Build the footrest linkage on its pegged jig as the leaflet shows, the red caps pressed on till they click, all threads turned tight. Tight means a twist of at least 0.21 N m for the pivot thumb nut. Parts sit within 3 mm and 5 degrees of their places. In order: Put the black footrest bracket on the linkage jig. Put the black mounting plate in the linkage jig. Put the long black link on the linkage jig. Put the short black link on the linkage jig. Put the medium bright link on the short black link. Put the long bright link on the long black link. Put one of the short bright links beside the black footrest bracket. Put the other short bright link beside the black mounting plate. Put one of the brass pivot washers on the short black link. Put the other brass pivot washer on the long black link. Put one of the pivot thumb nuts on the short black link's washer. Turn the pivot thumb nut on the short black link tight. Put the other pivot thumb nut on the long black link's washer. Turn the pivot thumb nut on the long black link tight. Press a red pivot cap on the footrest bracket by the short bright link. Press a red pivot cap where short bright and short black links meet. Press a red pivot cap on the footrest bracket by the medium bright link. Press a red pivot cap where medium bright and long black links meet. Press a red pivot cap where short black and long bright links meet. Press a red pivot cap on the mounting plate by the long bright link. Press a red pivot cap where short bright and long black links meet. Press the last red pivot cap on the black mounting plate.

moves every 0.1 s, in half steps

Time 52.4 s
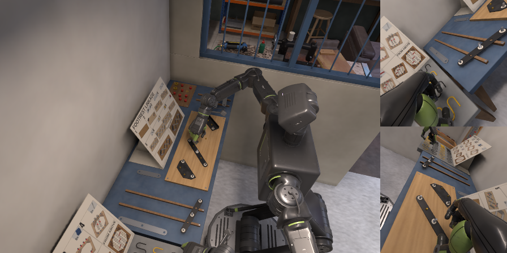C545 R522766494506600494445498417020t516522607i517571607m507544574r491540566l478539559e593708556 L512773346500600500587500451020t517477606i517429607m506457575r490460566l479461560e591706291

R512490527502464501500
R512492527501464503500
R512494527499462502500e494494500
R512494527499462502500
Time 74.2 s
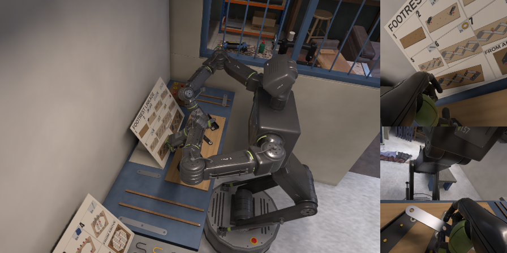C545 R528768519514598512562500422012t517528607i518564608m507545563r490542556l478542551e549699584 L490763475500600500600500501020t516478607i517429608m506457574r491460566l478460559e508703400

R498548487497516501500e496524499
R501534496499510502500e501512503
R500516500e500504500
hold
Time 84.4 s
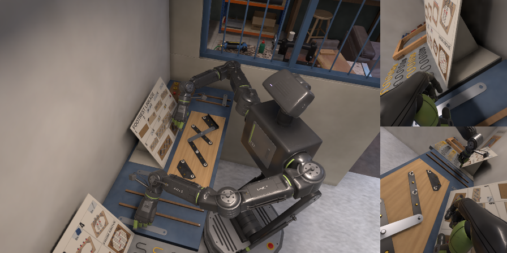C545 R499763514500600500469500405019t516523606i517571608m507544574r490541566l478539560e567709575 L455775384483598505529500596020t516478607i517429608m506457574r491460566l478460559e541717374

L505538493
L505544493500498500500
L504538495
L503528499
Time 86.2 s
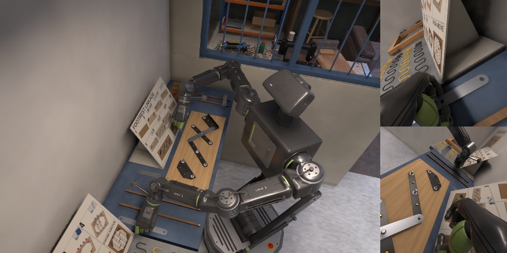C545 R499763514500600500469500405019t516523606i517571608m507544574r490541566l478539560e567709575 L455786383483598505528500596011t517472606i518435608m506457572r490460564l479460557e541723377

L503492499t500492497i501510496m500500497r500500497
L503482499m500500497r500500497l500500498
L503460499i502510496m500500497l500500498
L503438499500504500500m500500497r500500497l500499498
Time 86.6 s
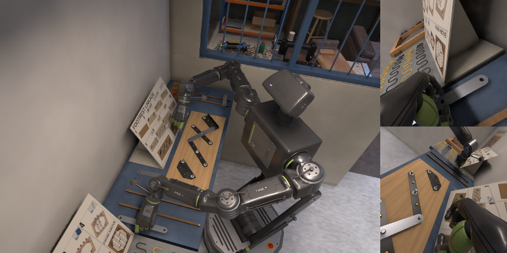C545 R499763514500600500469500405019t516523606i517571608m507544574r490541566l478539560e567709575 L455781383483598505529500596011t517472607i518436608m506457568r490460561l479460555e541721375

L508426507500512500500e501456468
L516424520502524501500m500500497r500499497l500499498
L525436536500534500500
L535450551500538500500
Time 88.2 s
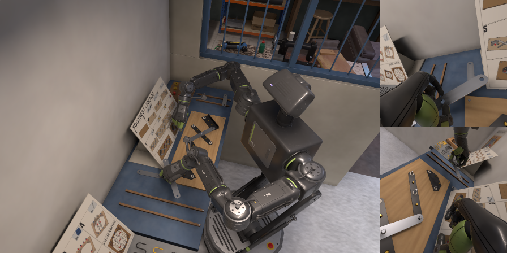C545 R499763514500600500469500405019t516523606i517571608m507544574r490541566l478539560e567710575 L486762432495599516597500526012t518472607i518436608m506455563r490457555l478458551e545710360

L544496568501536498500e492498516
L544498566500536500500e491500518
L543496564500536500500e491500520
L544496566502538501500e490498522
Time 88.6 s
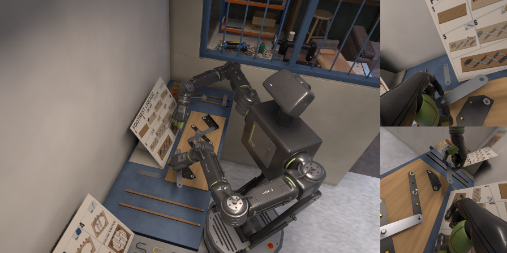C545 R499763514500600500469500405019t516523606i517571608m507544574r490541566l478539560e567710575 L495762447500599517600500499012t518472607i518436608m506455563r490457555l478458551e543710364

Re502498501 L544496568502538501500
L544498568500536500500
L543496566500536500500
L544498566501536498500e491528537
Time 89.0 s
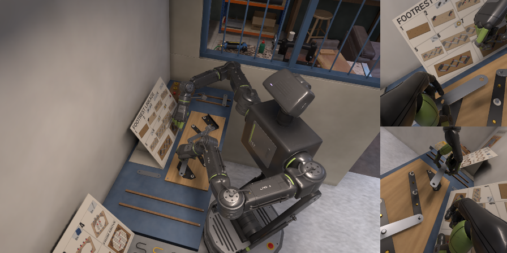C545 R499763514500600500469500405019t516523606i517571608m507544574r490541566l478539560e567710575 L505762462505599516596500471012t518472607i518436608m506455563r490457555l478458551e541710370

L544496568503536499500e492538540
L543498566502536501500e491522544
L543500566500536500500e490504541
L543502566500536500500
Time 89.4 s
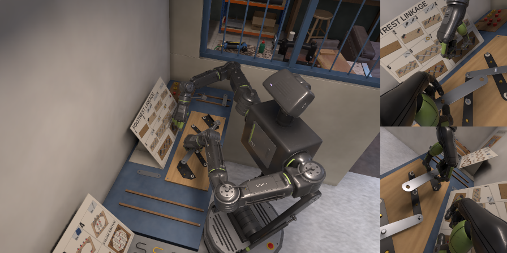C545 R499763514500600500469500405019t516523606i517571608m507544574r490541566l478539560e567710575 L514762477509599514585500447012t518472607i518436608m506455563r490457555l478458551e539714378

L538516560502536501500e496524541
L532536547502536501500e503548533
L520546528500530500500e509558522
L509544512500524500500e512556513
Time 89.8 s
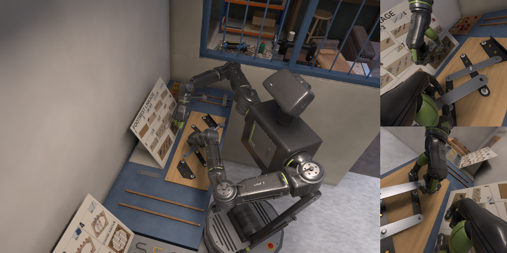C545 R499763514500600500469500405019t516523606i517571608m507544574r490541566l478539560e567710575 L519770485513599511569499428012t518472607i518436608m506455563r490457555l478458551e540722385

L504530501502516501500e511542504
L501514498
L501500498
hold
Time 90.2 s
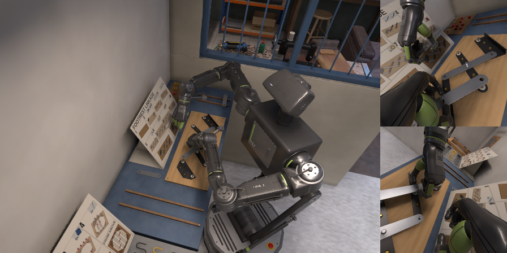C545 R499763514500600500469500405019t516523606i517571608m507544574r490541566l478539560e567710575 L519774486513598512566500425012t518472607i518436608m506455563r490457555l478458551e541728385

hold
L501500498
L501504496501502498500
L499508496
L499508496503502497500
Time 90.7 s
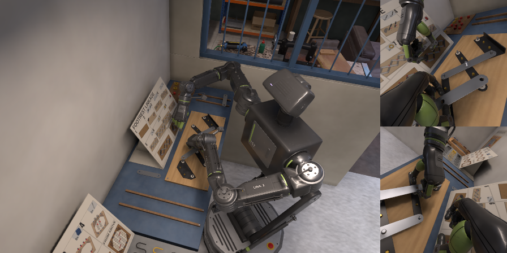C545 R499763514500600500469500405019t516523606i517571608m507544574r490541566l478539560e567710575 L519775485514598512565500424012t518472607i518436608m506455563r490457555l478458551e541729385

L501506498
L499504497503502499500
L501504498
L501504498
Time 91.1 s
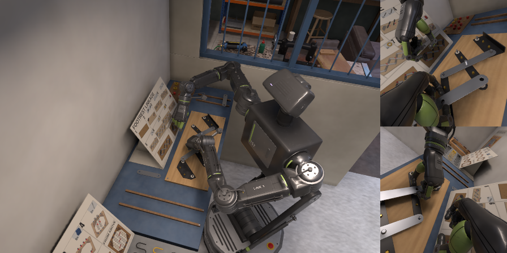C545 R499763514500600500469500405019t516523606i517571608m507544574r490541566l478539560e567710575 L519777485515598513564500423012t518472607i518436608m506455563r490457555l478458551e542730384

L501504498
L501506498
L501508498
L501508498e504514506
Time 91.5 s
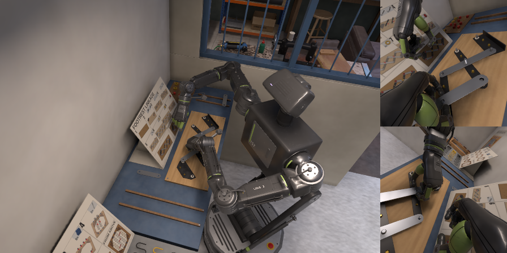C545 R499763514500600500469500405019t516523606i517571608m507544574r490541566l478539560e567710575 L519778485515598513564500423012t518472607i518436608m506455563r490457555l478458551e542731384

L503508499e508524507
L503508499e508524507
L501508498e506516506
L501508498e504510506
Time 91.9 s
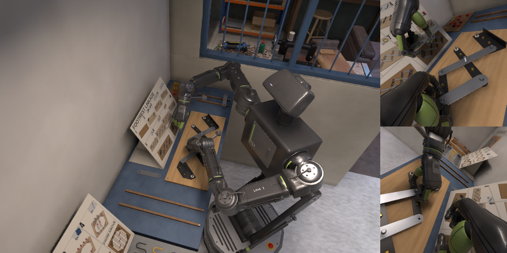C545 R499763514500600500469500405019t516523606i517571608m507544574r490541566l478539560e567710575 L519781485515598513564500423012t518472607i518436608m506455563r490457555l478458551e544736385

L503504499
L503502499
hold
hold
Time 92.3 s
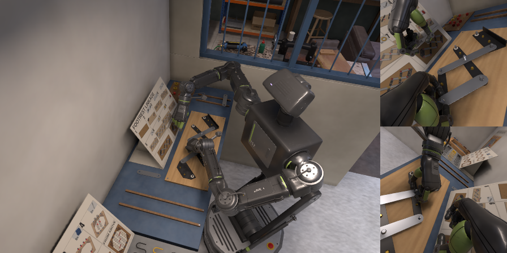C545 R499763514500600500469500405019t516523606i517571608m507544574r490541566l478539560e567710575 L519782485515598513564500423012t518472607i518436608m506455563r490457555l478458551e544736385

hold
Lt500496498i501505498
L501496498t501500500i500501500
L501494498t500502500i500498500
L503492499t499505500i499495500
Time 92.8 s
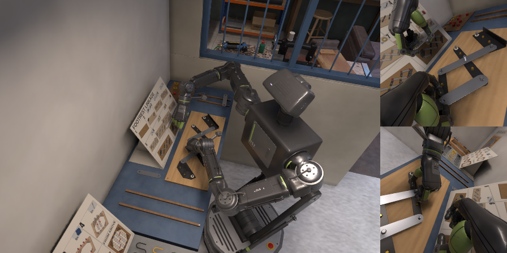C545 R499763514500600500469500405019t516523606i517571608m507544574r490541566l478539560e567710575 L519781485515598513564500423013t518473607i518435608m506455563r490457555l478458551e544736385

L503486499t499505500i499493500m500501503r500501502l500501501
L501476498t499502499i499495499m500501506r500502506l501503503
L501462498r500501504l500501504
L503450499i500500499m500500506r500503504l501501503
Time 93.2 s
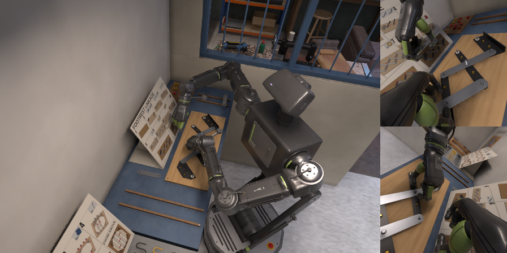C545 R499763514500600500469500405019t516523606i517571608m507544574r490541566l478539560e567710575 L519775485515598513564500423019t517477606i517429608m506456568r490458560l478460554e543734385

L503452499m500500505r500501505l501501506
L503460499m500501505
L503478499r500499503
Lr500500502
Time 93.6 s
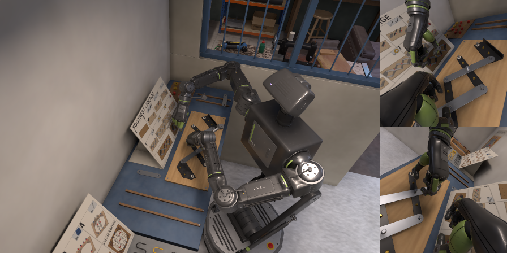C545 R499763514500600500469500405019t516523606i517571608m507544574r490541566l478539560e567710575 L519769485515598513564500423018t517477606i517430607m506457574r490460566l479461559e542730385

L501498498
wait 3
Lt504498501i499497502m500500501
Lt525485503i499482509m499497517r500501505l500500501
Lt544466496i501454506m498472545r498491535l500500514
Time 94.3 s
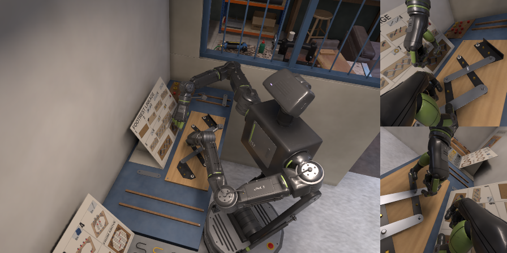C545 R499763514500600500469500405019t516523606i517571608m507544574r490541566l478539560e567710575 L519769485515598513564500423017t533469610i516418614m506456585r490461570l479461560e542730385

Lt544449482i507440493m498421544r493449554l492479540
Lt522442469i508449481m499401514r492404530l482436537
Lt496449468i508477486m500420481r495412500l481422512
Lt487469480i505491492l487439486
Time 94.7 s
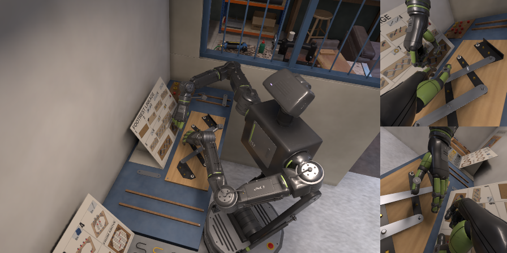C545 R499763514500600500469500405019t516523606i517571608m507544574r490541566l478539560e567710575 L519769485515598513564500423030t566402575i525361601m504353609r483368609l461393598e542730385

Lt490489493i502501501m500490491l497475484
Lt497507507i494522518m500518513r500506504l499494495
Lt495522513i491554529m499568521r502545516l502520512
Lt485536513i492580521m501599489r505586495l511562511
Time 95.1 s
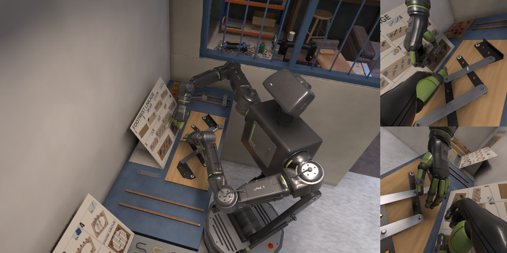C545 R499763514500600500469500405019t516523606i517571608m507544574r490541566l478539560e567710575 L519769485515598513564500423000t555411584i518395624m503396625r484392619l461392598e542730385

Lt471544503i498569507m502580459r506583458l517577482
Lt471538496i501541497m502538452r505548451l514556462
Lt479523496l509519463
Lt490511497l503502483
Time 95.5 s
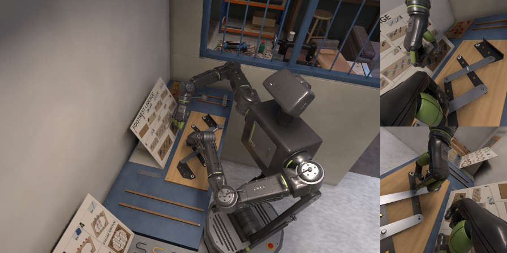C545 R499763514500600500469500405019t516523606i517571608m507544574r490541566l478539560e567710575 L519769485515598513564500423000t524454584i517449625m506456575r490460571l477461564e542730385

Lt496502497r500500494l501500493
Lt499502498i500502499 B500500497
Lt499501498 B499500488
B498501475
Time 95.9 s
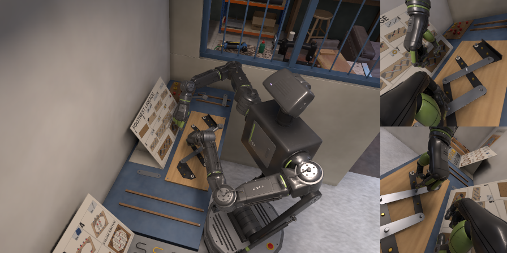C545 R501763516500600500467500406019t516523606i517571608m507544574r490541566l478539560e569710575 L520769487516598513562500422000t522456581i517452624m506456575r490460566l478461560e541730386

Li500501500 B497501462
Li500502500 B497502451
Li500501500 B496502441
Li500499500 B495502433
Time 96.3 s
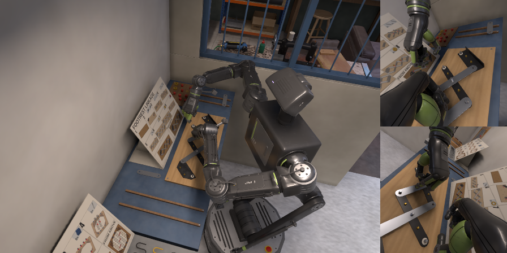C545 R514763532500600500453500412019t516523606i517571608m507544574r490541566l478539560e589710579 L529769500518598510549500413000t521456581i517453624m506456575r490460566l478462560e535730395

B495502428
B495503424
Li500498501 B495503423
Li500498501 B495503425
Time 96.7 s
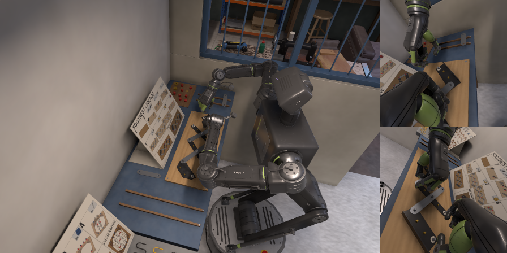C545 R538763550500600499434500425019t516523606i517571608m507544574r490541566l478539560e620710579 L544769515519598506529500404000t521456581i518454624m506456575r490460566l478462560e527730412

B495503429
B495502435
B496502443
L500498500 B497501454
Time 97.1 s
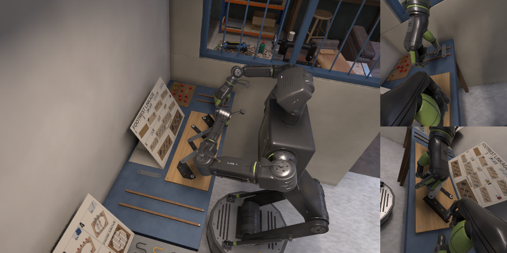C545 R560763560500600499421500438019t516523606i517571608m507544574r490541566l478539560e648710573 L560769525520598502510500401000t521456581i518452625m506456575r490460566l478462560e523730427

B497501465
B498501478
hold
hold
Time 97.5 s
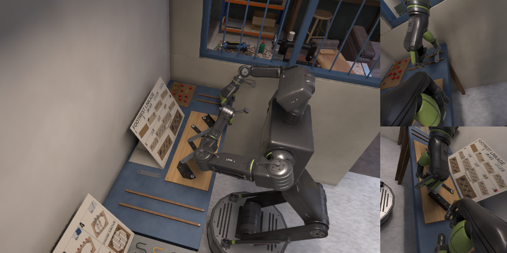C545 R567763562500600500418500443019t516523606i517571608m507544574r490541566l478539560e658710570 L565769527520598501505500400000t521456581i518452625m506456575r490460566l478462560e523730434

hold
hold
hold
hold
R502498518500512500500 L491476488e491480497
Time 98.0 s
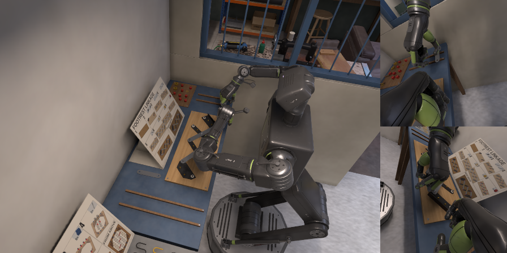C545 R566763562500600500418500443019t516523606i517571608m507544574r490541566l478539560e657710570 L565769527520598501505500400000t521456581i518452625m506456575r490460566l478462560e523730433

R503500541500524500500 L478456478e474448484
R504502554500530500500 L453458454499494502500e464452458
R505502557502532501500 L434474434499488504500e463474432
R504502556502534501500 L421486423501484504500
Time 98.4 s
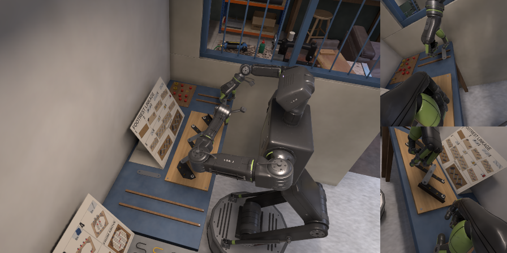C545 R567764573500600499408500460019t516523606i517571608m507544574r490541566l478539560e660711568 L555762519519598502509500400000t521456581i518452625m506456575r490460566l478462560e516722424

R504500556500534500500 L420494421499484504500
R505500559500534500500 L419498423499484504500
R507502560502532501500 L421500423499484504500
R505506559503532499500 L421500423499484504500e494504415
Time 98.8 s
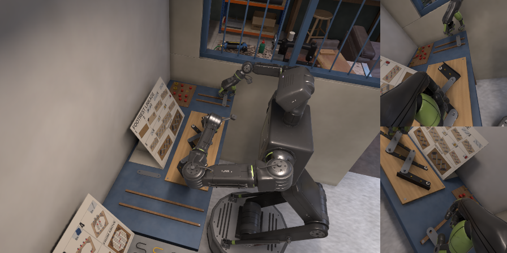C545 R568765586499600499401499484019t516523606i517571608m507544574r490541566l478539560e661710567 L538761502515599504522501402000t521456581i518452625m506456575r490460566l478462560e511722404

R504512554503534499500 L421498423499484504500
R503524546502534501500 L419498423498484506500
R504536535500532500500e497502501 L420498421496484505500
R502538520500526500500 L421498423497484503500
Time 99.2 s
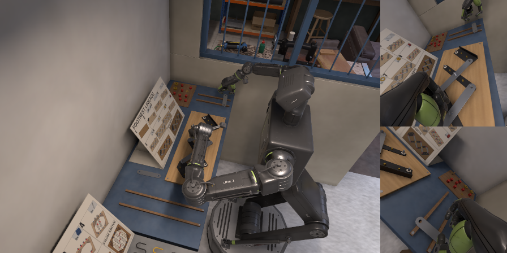C545 R569770597500600499400500509019t516523606i517571608m507544574r490541566l478539560e661709568 L520761486511599504533500406000t521456581i518452625m506456575r490460566l478462560e511721385

R500532506502520501500 L420498425499484504500
R501518498502512501500 L419500423499484504500
L419498423498484506500
L418498425496484505500
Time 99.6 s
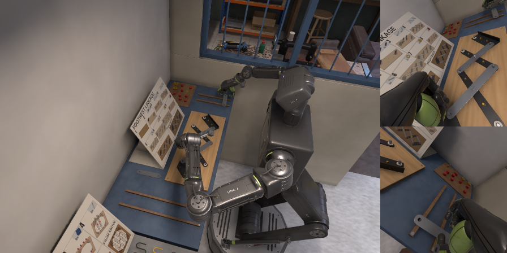C545 R569775597500600500402500519019t516523606i517571608m507544574r490541566l478539560e660709568 L502761470508600505545501410000t521456581i518452625m506456575r490460566l478462560e515720370

L418500425497484503500
L418498427499482504500e518486455
L417498428498482506500e515484463
L414498430496484505500
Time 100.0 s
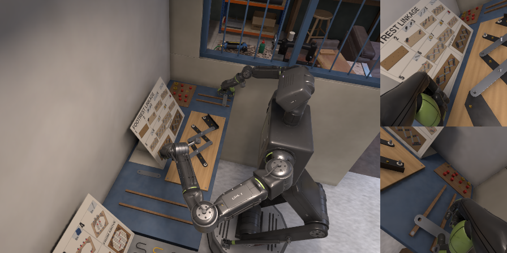C545 R569775598500600500402500519019t516523606i517571608m507544574r490541566l478539560e660709568 L484761454504600503556500417000t521456581i518452625m506456575r490460566l478462560e519717360

L411500435497484503500
L403498451497484503500
L397498472496484505500
L397498504496484505500
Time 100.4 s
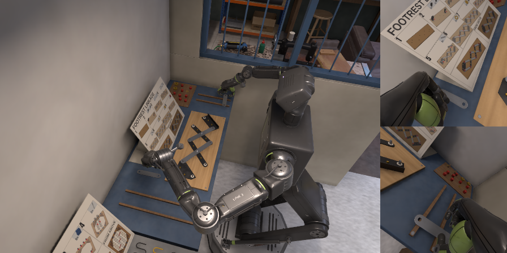C545 R569775597500600500402500519019t516523606i517571608m507544574r490541566l478539560e660709568 L463761444502600501565500424000t521456581i518452625m506456575r490460566l478462560e518716360

L402502527499484504500
L417516539499490504500e470500580
L435532534
L463538521
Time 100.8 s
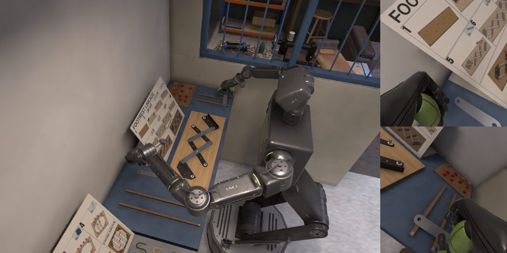C545 R569775598500600500402500519019t516523606i517571608m507544574r490541566l478539560e660709568 L445765450501600500570499429000t521456581i518452625m506456575r490460566l478462560e512717376

L487538508
L500524500
L503508499
hold
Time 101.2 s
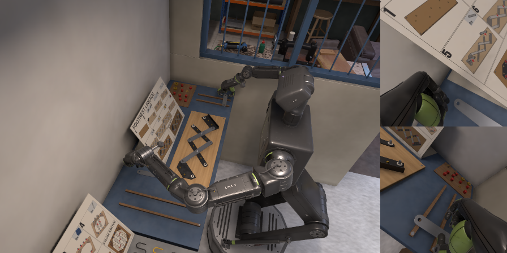C545 R569775597500600500402500519019t516523606i517571608m507544574r490541566l478539560e661709568 L443770451500600500570500429000t521456581i518452625m506456575r490460566l478462560e512720379

hold
hold
hold
R503514499
R504532499500502500500
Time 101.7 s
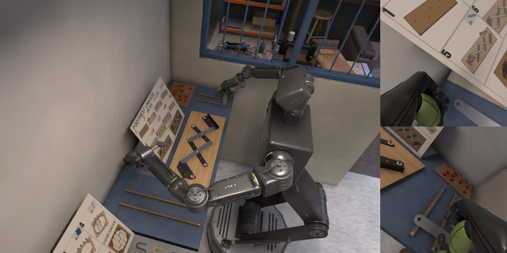C545 R569776598500600500402500519019t516523606i517571608m507544574r490541566l478539560e660709568 L443770451500600500570500429000t521456581i518452625m506456575r490460566l478462560e512720379

R504538499
R501532498
R501524498
R503516499
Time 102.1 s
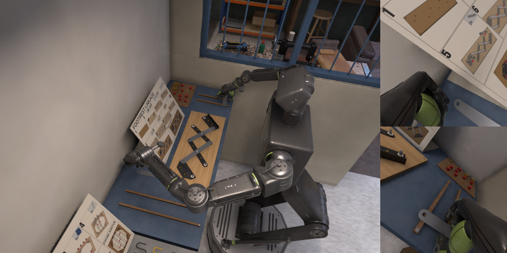C545 R569784598500600500402500520019t516523606i517571608m507544574r490541566l478539560e658709569 L443770451500600500570500429000t521456581i518452625m506456575r490460566l478462560e512720379

hold
R501500496
hold
hold
R499496497t501505500i501495500
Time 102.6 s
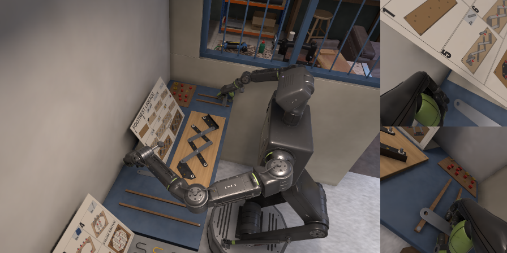C545 R569785598500600500402500520019t516523606i517571608m507544574r490541566l478539560e658708570 L443770451500600500570500429000t521456581i518452625m506456575r490460566l478462560e512720379

hold
R499496496i501495500
R501496496i500495500
Rt500498499i500499499
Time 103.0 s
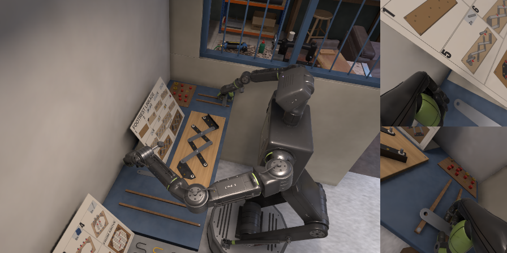C545 R569785598500600500402500520012t517527607i518565608m507544574r490541566l478539560e658708570 L443770451500600500570500429000t521456581i518452625m506456575r490460566l478462560e512720379

Rt500502498i501496498m500500498r500500499l501500498
Rt500506497i501494497m500500497r500500497
Rt500507498m500500497l501501497
Rt501508498i501492497m500500497r500500497
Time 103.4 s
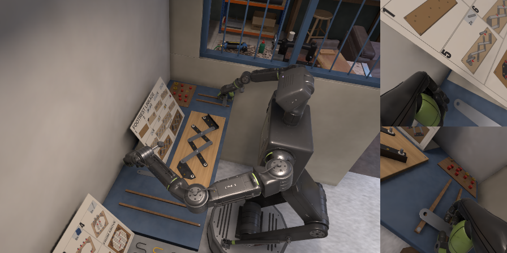C545 R569785598500600500402500520011t517528606i518564607m507544571r490541563l479539557e658708570 L443770451500600500570500429000t521456581i518452625m506456575r490460566l478462560e512720379

R501496498t501505499i501494499m500500497r500500497l501500497
R501488498t500502500i500496500m500500497l500500498
R501474498t500502499m500500497r500501498l500501498
R499448496500502500500i501496498m500500499e514506490
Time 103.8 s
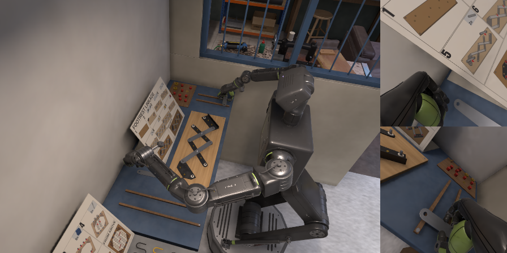C545 R569782598500600500402500520011t517528607i518564608m507544568r490541560l479540555e659708569 L443770451500600500570500429000t521456581i518452625m506456575r490460566l478462560e512720379

R495428490500506500500
R477424469500512500500
R460432446500516500500
R442450429500520500500
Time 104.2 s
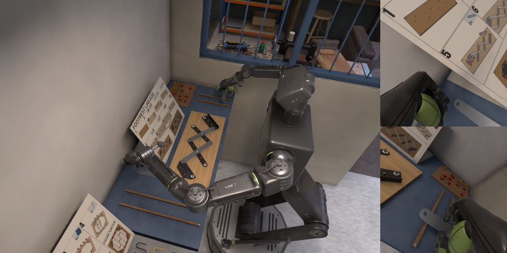C545 R564768592500600500404500527010t517529607i518564608m507544567r490541560l479541554e660708568 L443770451500600500570500429000t521456581i518452625m506456575r490460566l478462560e512719379

R435470420500520500500e452498528
R434486415500520500500e437498533
R434492415500522500500e424498535
R434494415500522500500
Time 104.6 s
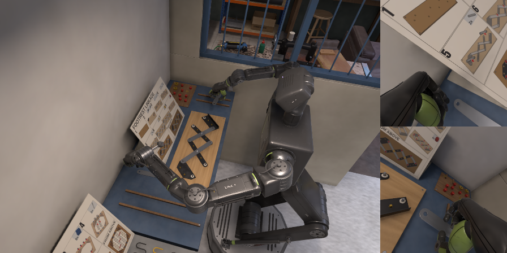C545 R550764575500600500409500542010t517529607i518564608m507544567r490541560l479541554e647707575 L443770451500600500570500429000t521456581i518452625m506456575r490460566l478462560e512720379

R432496415500520500500
R435500414500520500500
R435500414500520500500
R436504416500520500500 L503498499
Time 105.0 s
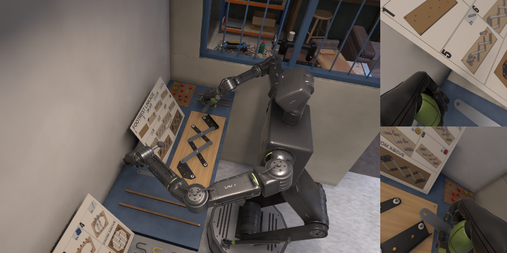C545 R535764557500600500416500555010t517529607i518564608m507544567r490541560l479541554e621704581 L443770451500600500570500429000t521456581i518452625m506456575r490460566l478462560e512720379

R441514422500520500500
R455534442499520502500
R473554463499516502500e421512485
R491556484500512500500
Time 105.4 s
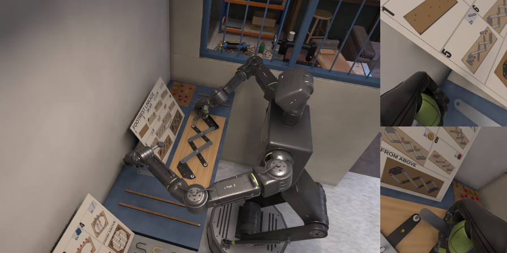C545 R524772544500600500425500566010t517529607i518564608m507544567r490541560l479541554e598704579 L443770451500600500570500429000t521456581i518452625m506456575r490460566l478462560e512720379

R500542494500508500500
R503522499
R503506499500502500500
hold
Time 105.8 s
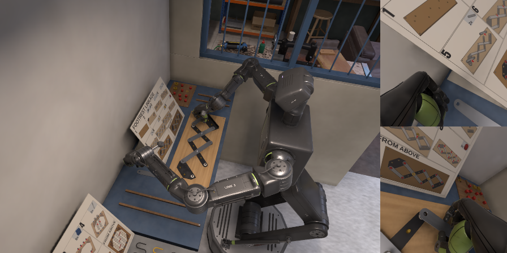C545 R524778544500600500427500569010t517529607i518564608m507544567r490541560l479541554e594707578 L443770451500600500570500429000t521456581i518452625m506456575r490460566l478462560e512720379

hold
hold
R500498500502500501500
R499500502
R499504502502500501500
